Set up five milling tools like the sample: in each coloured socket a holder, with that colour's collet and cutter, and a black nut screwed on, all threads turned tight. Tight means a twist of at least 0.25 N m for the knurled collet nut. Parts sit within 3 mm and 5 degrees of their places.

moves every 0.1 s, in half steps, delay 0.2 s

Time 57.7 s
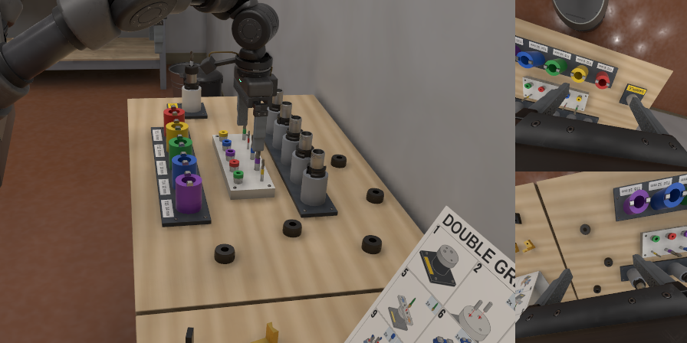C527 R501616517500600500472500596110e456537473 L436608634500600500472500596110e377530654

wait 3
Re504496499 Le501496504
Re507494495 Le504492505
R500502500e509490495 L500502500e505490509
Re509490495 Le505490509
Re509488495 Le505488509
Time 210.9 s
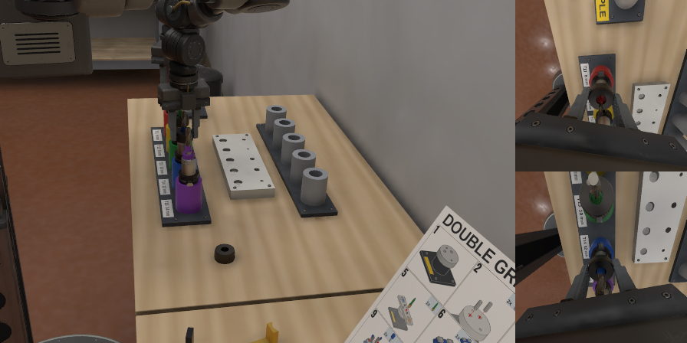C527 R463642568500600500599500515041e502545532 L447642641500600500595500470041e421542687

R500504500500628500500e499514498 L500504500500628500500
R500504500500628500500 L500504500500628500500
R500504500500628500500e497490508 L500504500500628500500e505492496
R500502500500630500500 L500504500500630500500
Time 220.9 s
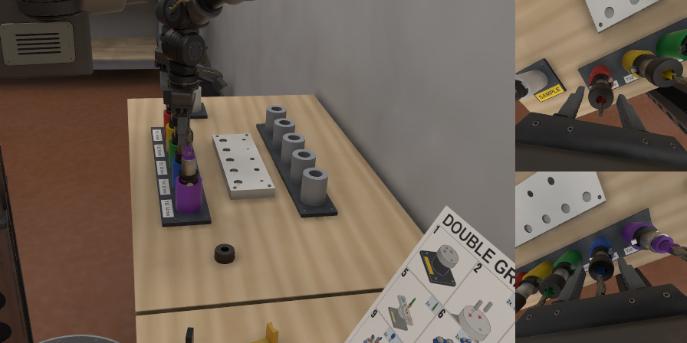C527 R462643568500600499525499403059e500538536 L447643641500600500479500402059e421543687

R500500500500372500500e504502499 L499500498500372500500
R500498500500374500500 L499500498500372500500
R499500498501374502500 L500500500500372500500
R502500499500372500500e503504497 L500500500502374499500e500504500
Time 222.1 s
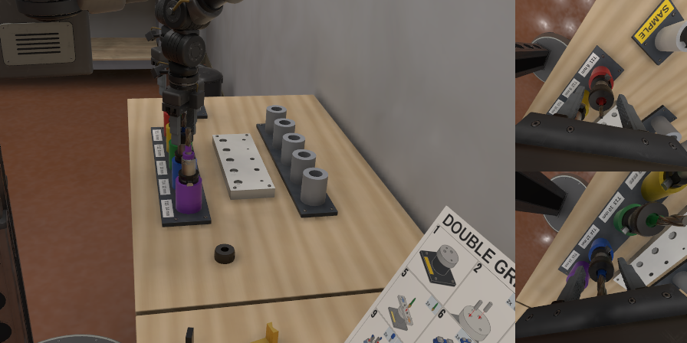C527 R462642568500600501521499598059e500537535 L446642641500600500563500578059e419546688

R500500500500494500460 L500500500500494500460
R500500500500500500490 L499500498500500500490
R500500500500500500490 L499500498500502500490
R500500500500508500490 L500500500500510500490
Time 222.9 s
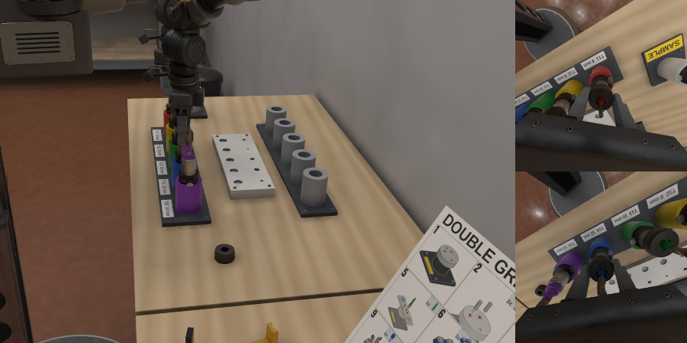C527 R462642568500600501519500598041e501540534 L447642641500600500561500579041e419546688

R499500498500628500500 L499500498501628502500
R499500498500628500500 L499500498501628502500e506492500
R499500498500626500500 L497500499500626500500
R499500498500626500500 L497500499500626500500
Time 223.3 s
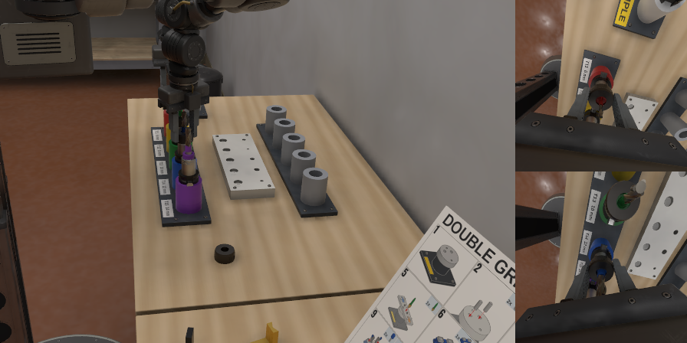C527 R462643568500600501589499546041e502545532 L447643641500600500600500502041e420545688

R499500498500628500500e499500503 L497500499501628502500e506494498
R499500498500626500500e496496506 L497500499501628502500
R497500499500628500500 L497500499500628500500
R497500499500628500500e500502500 L496500500500628500500
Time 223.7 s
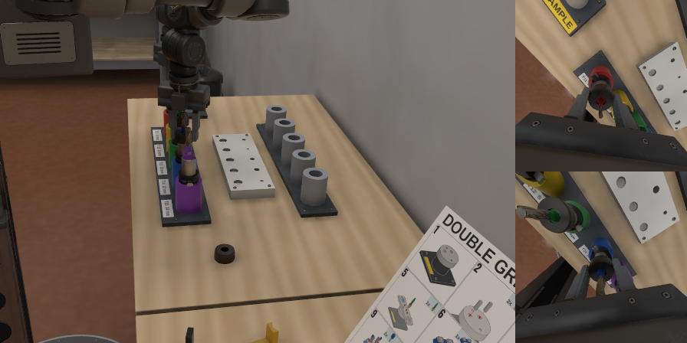C527 R463643568501600500592500460041e502547532 L447643641500600500565500424041e421544687

R497500499500626500500e498492505 L496500500501626502500
R497500499500628500500 L496500500501630502500
R497500499500630500500e501504497 L496500501500630500500e505492496
R497500499500630500500e499496503 L496500501500628500500
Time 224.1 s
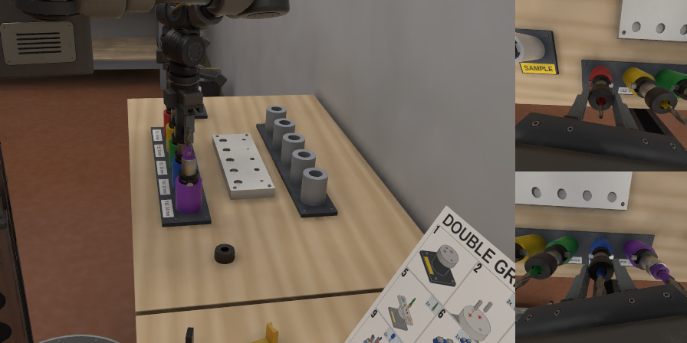C527 R463643568501600500527499404041e502547532 L447643641500600500481500402041e421543687

R496500501500628500500 L496500501502628499500
R496500501500626500500e502512495 L498500501503628501500
R496500501501626502500e500496500 L498500501501628502500
R496500501501628502500 L499500503501628502500
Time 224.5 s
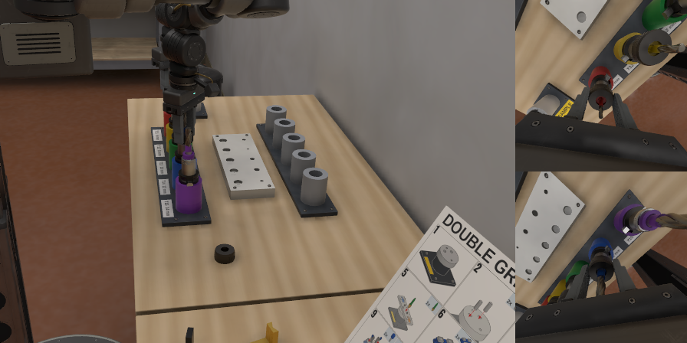C527 R463643568500600499441500419041e502548531 L447643641501600500411501454041e422542687

R496500501500628500500e502508495 L498500501500628500500
R498500501500620500500 L498500501500618500500
R498500501500578500500 L498500501500578500500
R498500501501534502500
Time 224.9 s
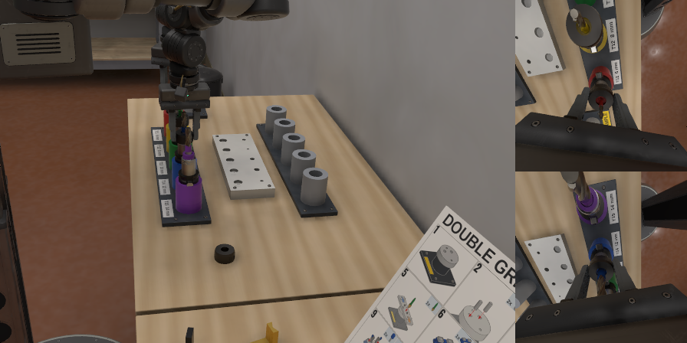C527 R463643568500600499400500495041e503549531 L447643641500600500409500540041e422541687

hold
R499500503500500500500 L498500501500500500500
hold
hold
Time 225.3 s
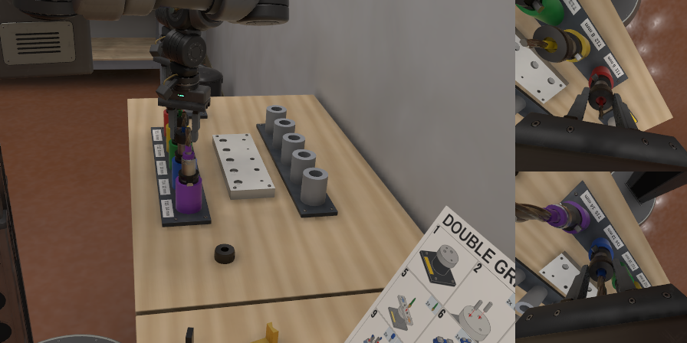C527 R463643568499600500402500520041e503550530 L447643641500600500421500561041e422541687

hold
R498500501500500500510 L500500500500500500510
R498500501500500500509 L500500500500500500509
hold
hold
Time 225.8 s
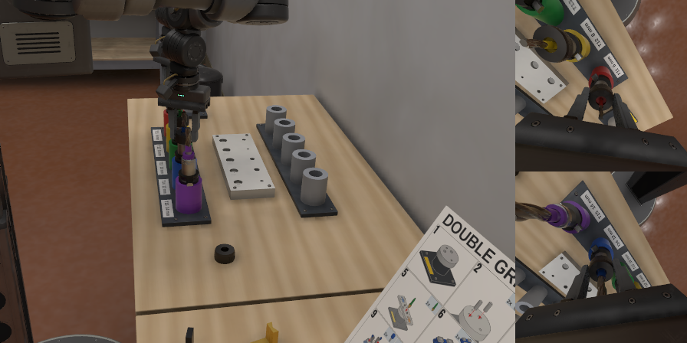C527 R462643568500600499402500520048e503550530 L447643641500600500421500561041e422541687

R502500499500492500509 L500500500500492500509
R502500499500450500500e500486504 L500500500500450500500
R502500499500404500500 L500498500500404500500e498502501
R500500500500378500500 L500498500500380500500
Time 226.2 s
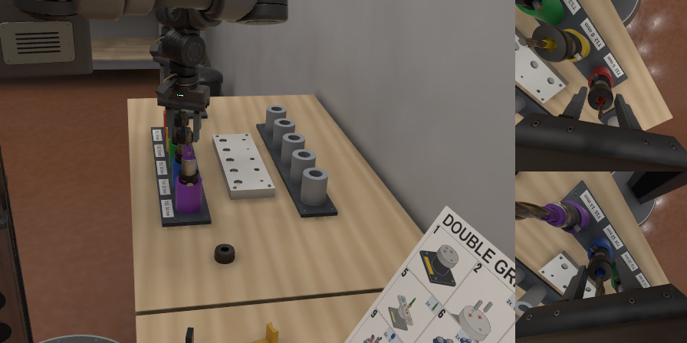C527 R462643568499600499401500514052e503549531 L447643641500600500418500557058e422542687

R498500501500374500500 L500500500500374500500e500502500
R499500498500374500500 L500500500500374500500
R499500498501372502500e493476511 L500500500500372500500
R501500497500372500500 L499500498500372500500
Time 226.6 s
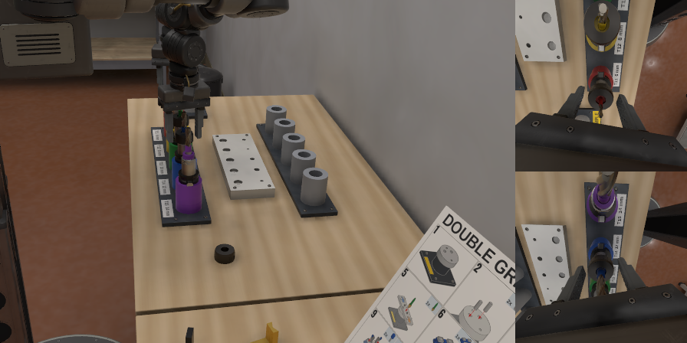C527 R462643568500600499423500436059e502545533 L447643641500600500403500477059e422542687

R500498500500372500500 L499500498502372499500
R500500500500372500500e492474512 L500500500502372499500e501502502
R500498500500374500500 L500500500500374500500
R500498500500372500500e496486506 L500500500500374500500
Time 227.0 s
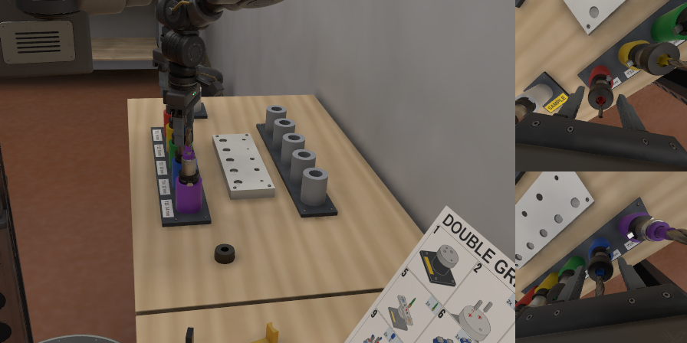C527 R462643568500600499502499400059e501540535 L447643641500600500457500409059e421544687

R500498500500372500500e503502497 L500498500500372500500
R500500500500372500500 L500500500502372499500
R501502497500372500500e501500497 L499500498500372500500e496506501
R500500500500372500500e503502497 L499500498500372500500
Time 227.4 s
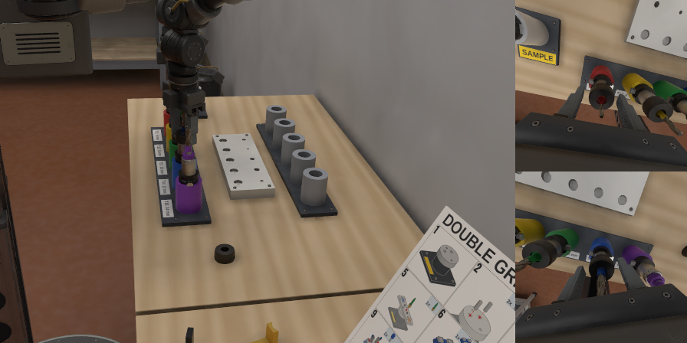C527 R462643568501600500579499439059e500538536 L447643641500600500544500410059e420545687

R500500500500372500500 L500498500500372500500
R500500500500374500500e500498500 L500500500500372500500
R500500500500374500500e503502497 L500500500500374500500
R498500501500374500500 L500500500500372500500
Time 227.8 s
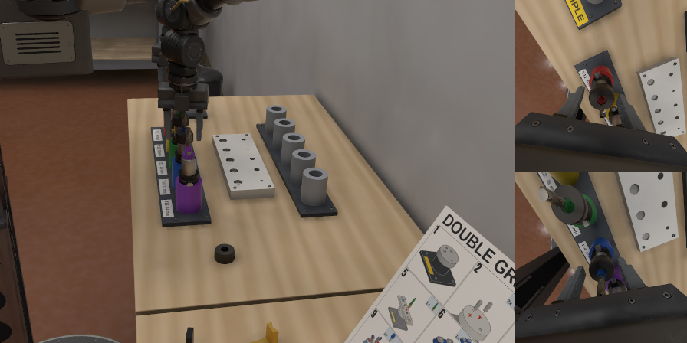C527 R463643568501600500597499525059e500538536 L447643641500600500598500478059e420546688

R500500500500374500500e501500497 L500500500500372500500e500498500
R500500500500372500500e503504497 L499500498500372500500
R500498500500380500460 L499498498500382500460
R499500498500422500460 L499500498500424500460
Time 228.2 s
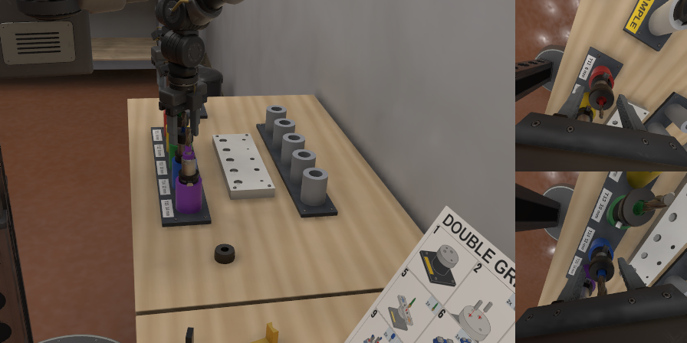C527 R462643568500600501542499591059e500538535 L447643641500600500578500563059e419546688

R499500498498468501460 L500500500500468500460
R500500500498494501460 L500500500500494500460
R500500500500500500490 L500500500500500500490
R500500500500500500490 L500500500500500500490
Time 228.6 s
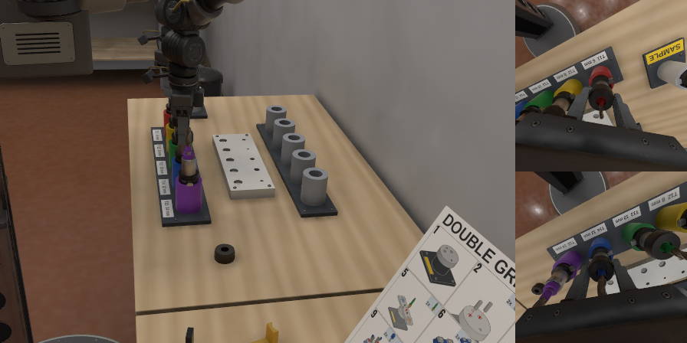C527 R462643568500600500497500600041e500537536 L447643641500600500542500591041e419547688

R500500500500502500490 L500500500500500500490
hold
R500500500500500500500
hold
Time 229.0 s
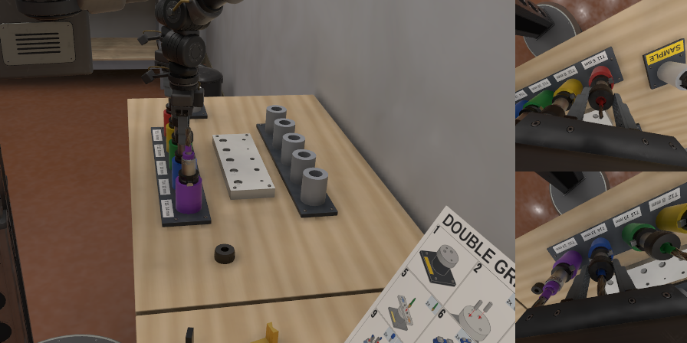C527 R462643568500600501497499600041e500537536 L447643641500600500542500591041e419547688

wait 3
R500500500500550500500 L500500500500550500500
R500500500500600500500 L500500500500600500500
R500500500500626500500 L500500500500626500500e507492495
R500500500500628500500 L499500498500628500500
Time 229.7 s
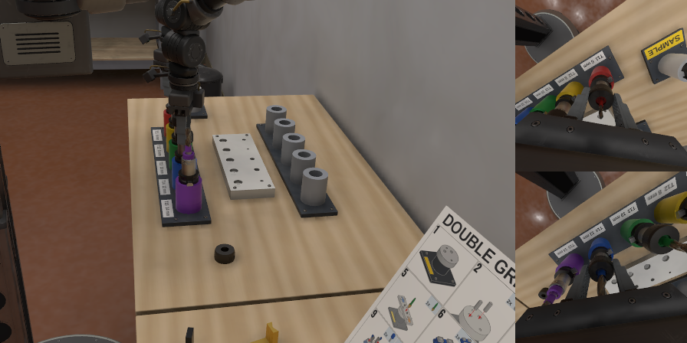C527 R462643568500600501529499596041e501539535 L447643641500600500569500573041e419547688

R500500500500628500500 L499500498500628500500
R499500498500626500500 L499500498500628500500
R499500498500626500500 L497500499500626500500e504494499
R499500498500628500500 L497500499500628500500
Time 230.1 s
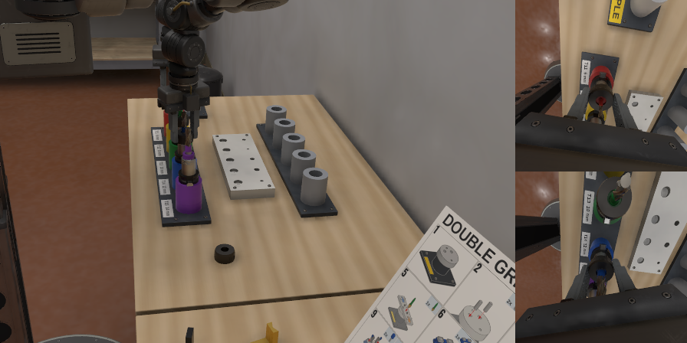C527 R463643568501600500593499537041e502545533 L447643641500600500600500492041e420546688

R499500498500628500500e503516492 L497500499500628500500
R497500499500628500500e500502500 L497500499500628500500
R497500499500628500500e501490502 L497500499500628500500
R497500499500626500500 L497500499500626500500
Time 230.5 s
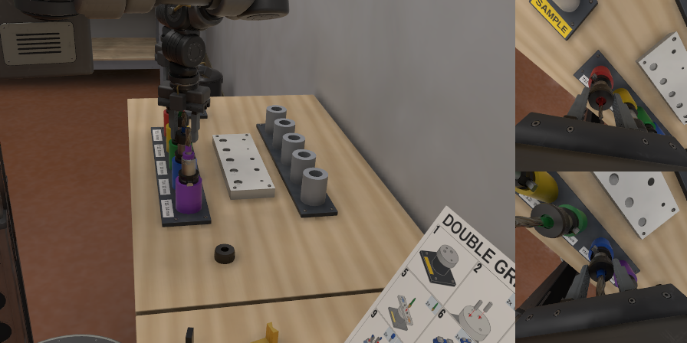C527 R463643568501600500586499450041e502548531 L447643641500600500555500416041e421544687

R497500499500628500500e502510495 L496500500500628500500
R497500499500628500500e499494503 L496500500500628500500
R497500499500626500500 L496500501500626500500
R497500499500626500500 L496500501500626500500e504490499
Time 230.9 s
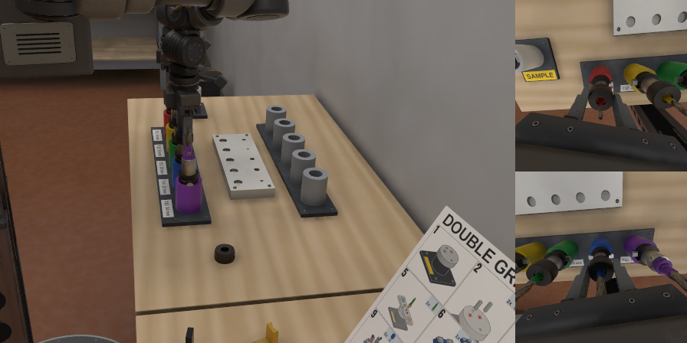C527 R463643568500600500515500401041e502547532 L447643641500600500469500405041e421544687

R496500501500628500500e502496499 L496500501500628500500
R498500501500628500500 L498500501501628502500
R496500501500628500500e501506497 L498500501501628502500
R496500501500628500500e501504497 L498500501500628500500
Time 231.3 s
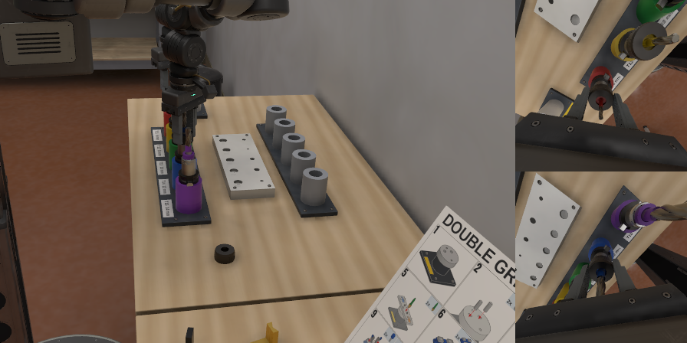C527 R463643568500600499425500434041e502547531 L447643641500600500403500474041e422542687

R498500501500630500500e499494503 L498500501500630500500
R499500498498622501500 L497500499500622500490
R499500498500580500500 L498500501500580500490
R499500498501538502490 L497500499500536500490
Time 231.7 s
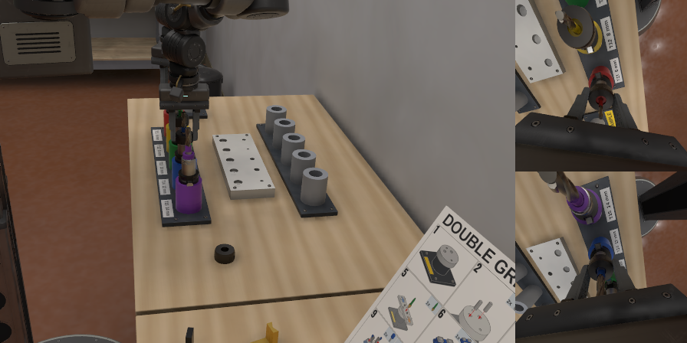C527 R463643568500600500401500511041e502548531 L447643641500600500416500555041e422541687

R497500499501510502490
R498500501500504500490
hold
hold
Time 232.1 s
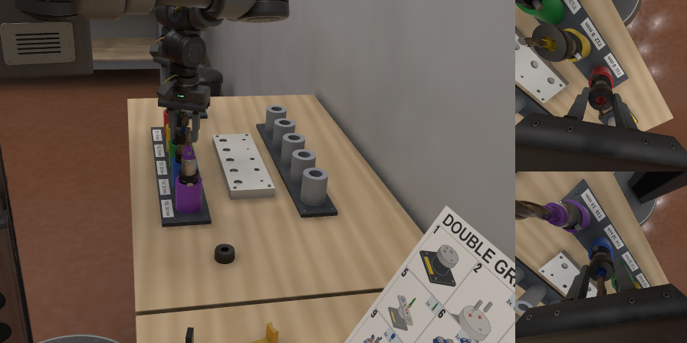C527 R463643568500600500402500518041e503549531 L447643641500600500420500561041e422541687

hold
R498500501500502500512 L500500500500500500512
hold
R499500498
hold
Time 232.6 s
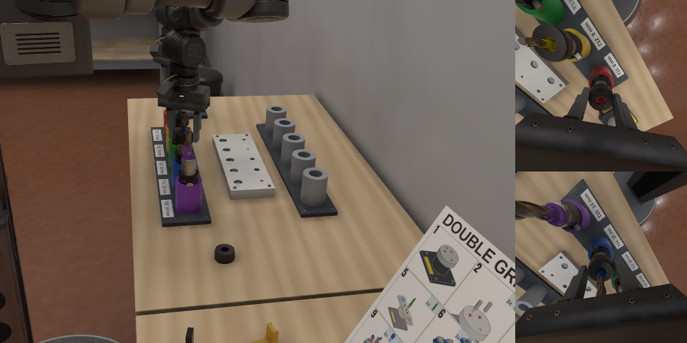C527 R462643568500600500402500519053e503549531 L447643641500600500420500561041e422541687

hold
hold
hold
R500470500500484500504 L499468498500474500500
R501436497500466500508e506430500 L497434499500446500500
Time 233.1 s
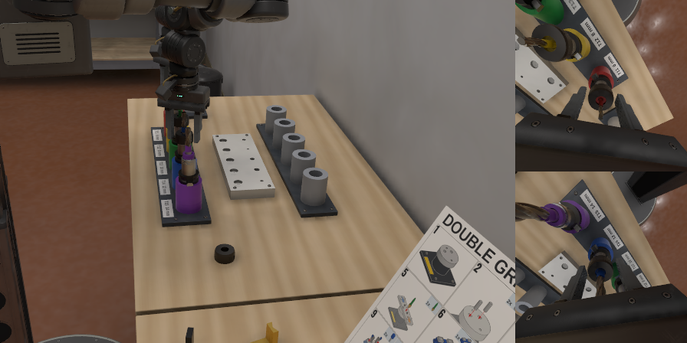C527 R462643568500600500402500519053e503549531 L447643641500600500420500561053e422542687

R507402485500444500500e506380493 L497398499500432500500e485426506
R513388465500426500507e511368472 L494384496500430500500e482412503
R528408432498406501500e525396435 L492392495500430500500e481418501
R542448401498394501500e537442405 L492422495501436502500e485442499
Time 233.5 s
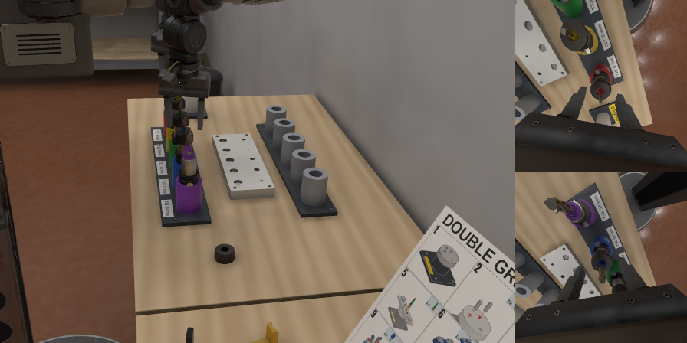C527 R464629566500600500400500491066e504529529 L446628641501600500404501529053e419528688

R554494381498388501500e547484386 L499458496501458502500e491468499
R555526379498388501500e545518382 L504486499
R554552381498388501500e541546377
R548564390500388500500e532558377
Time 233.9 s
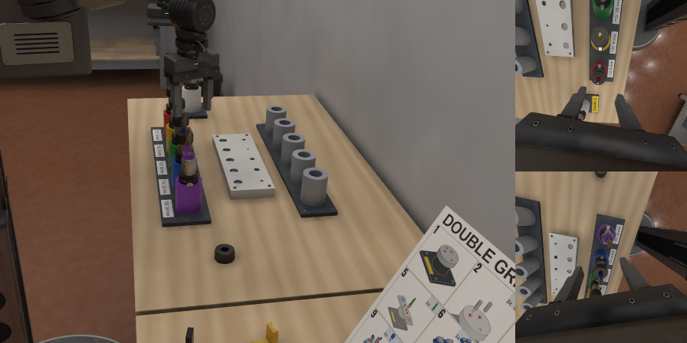C527 R472621546500600500432500426066e512524508 L445615640501600500400501492053e417521688

R542572396500390500500 L498500501500500500500
R541576403500394500500
R539580410499398498500
R537582416499400498500
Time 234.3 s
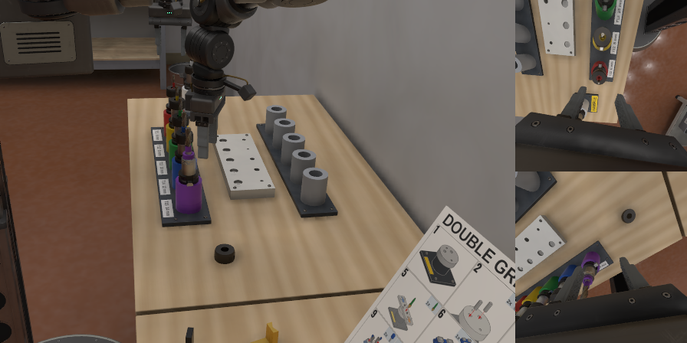C527 R481634525500600500503500400066e517537482 L445615641500600500400500492053e417521688

R533588423500404500500
R533598428500410500500e473578399
R527598441502422499500e469576418
R515582460501440497500e477558451
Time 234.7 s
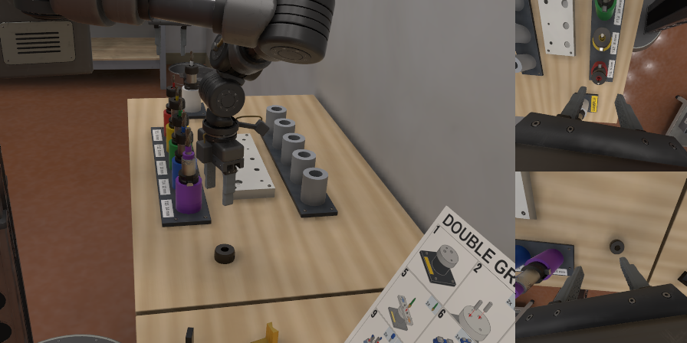C527 R488652508500600499566500425066e513552460 L445615640500600500400500492053e417521688

R507554480501462497500e486536480
R502524495
R503504501500496500500
hold
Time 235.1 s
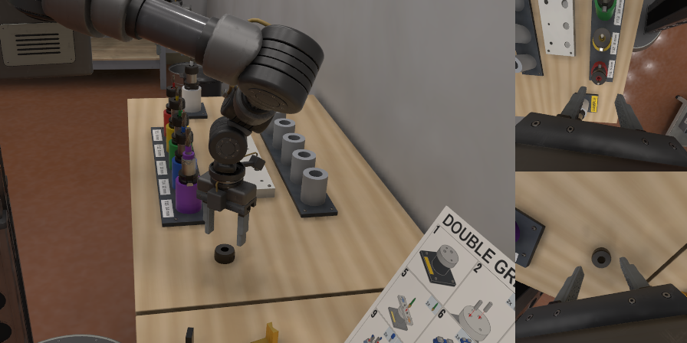C527 R491667500501600500588499453066e510561454 L445615640500600500400500492053e417521688

hold
R497524499
R497546499
R497552499
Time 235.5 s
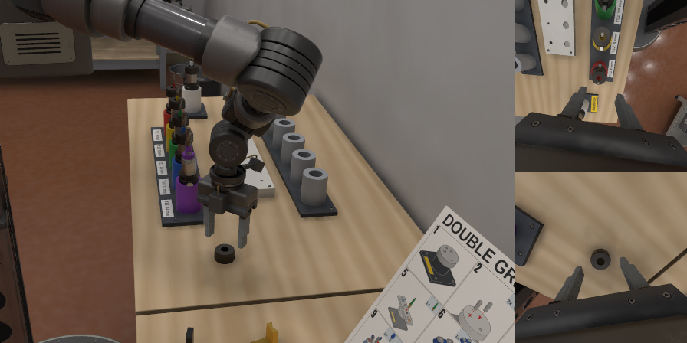C527 R492667501501600500589499454066e510561454 L445615640500600500400500492053e417521688

R501538502500500500460
R500522500500500500460
R498510501500500500460
R500502500502500499460
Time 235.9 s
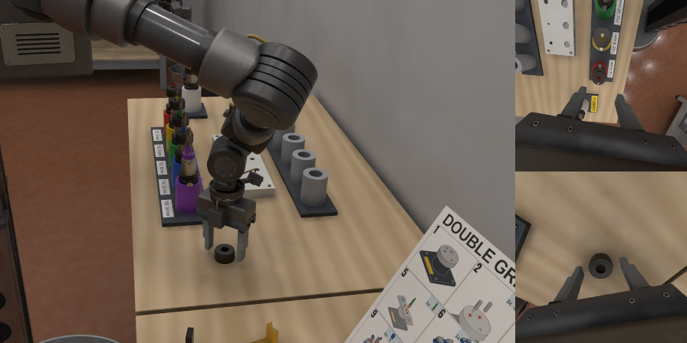C527 R491676501500600500589500454056e508567455 L445615640500600500400500492053e417521688

R500500500502500499490
R500500500500500500490
R500502500500500500490
hold
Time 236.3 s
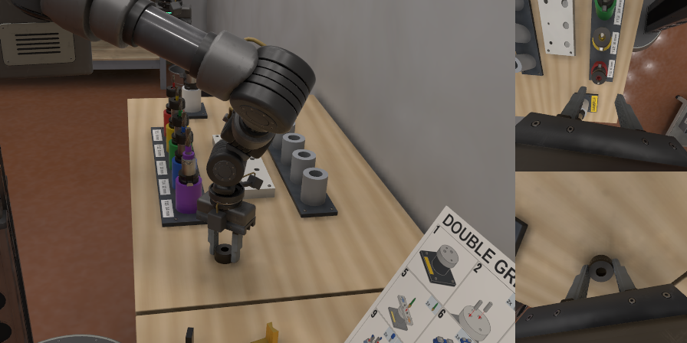C527 R491676501501600500589500454041e508568455 L445615640500600500400500492053e417521688

hold
hold
R499470503500474500500 L502502495500452500503
R496438506500446500500 L503504490500404500500
R490402519500416500500 L503504486500380500500e518498491
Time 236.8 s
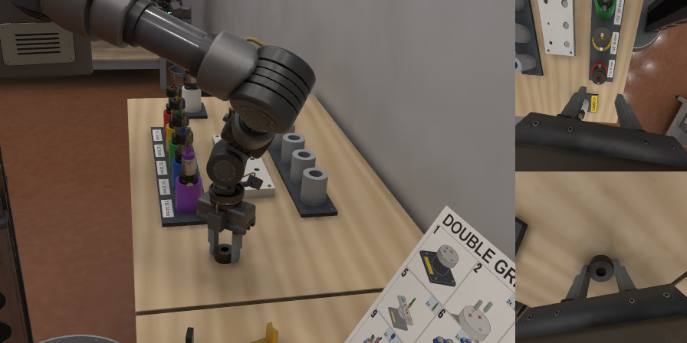C527 R491676500500600500589500455041e509566455 L445615640500600500400500490053e417521687

R482382532500396500500 L504506483500378500503e523494487
R475374548500384500500 L505506479500378500500e527496486
R469378559498380501500 L506508476499378498500e527502486
R462386570497380499500 L508510471499378498500e533504481
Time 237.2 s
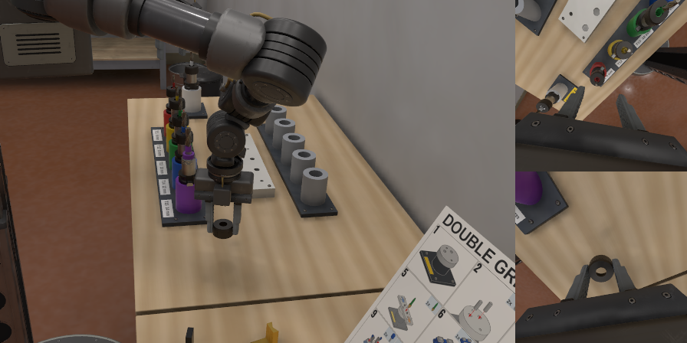C527 R489656505501600501599499515041e514550461 L446616637500600500440500420058e422521685

R457394578498382501500 L508512469500378500500e538504477
R452402587498382501500 L509514467500378500500e540504476
R449410592500380500500 L510514464500378500500e541506474
R445422598500382500500 L510514464500380500500e541506472
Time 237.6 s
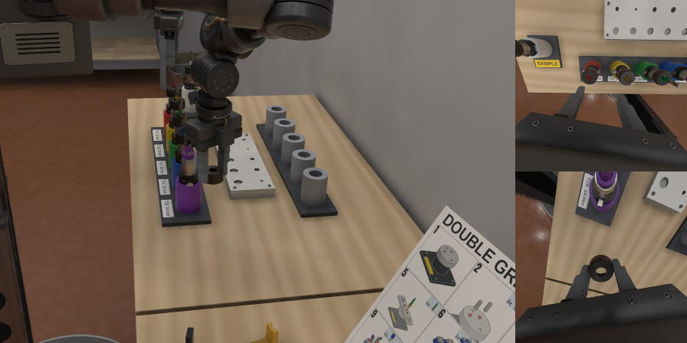C527 R481633519500600501555499584041e517533483 L448618631500600500521500402058e429521681

R445440598500386500500 L510514464500378500500e539508473
R454474577498404501500e479490591 L509514467500378500500e537510473
R470502552501426502500e488518558 L510512469499378498500e531508473
R486512526501458502500 L508512471500378500500e528508477
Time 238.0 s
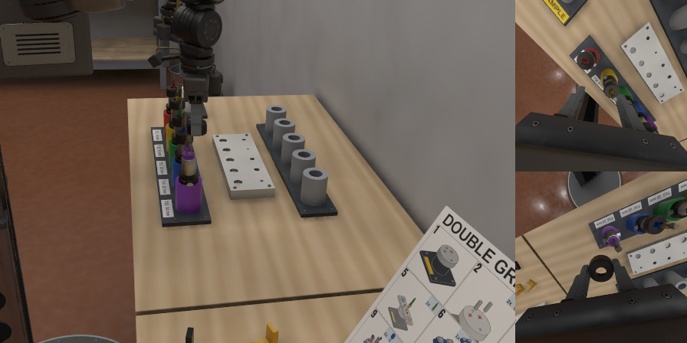C527 R471619539500600500476500597041e512522507 L450621624500600500588500452058e437523675

L507510474500380500500e523508481
L507508478500380500500e521504481
R497500499 L504508483500378500500
L501508491500376500500
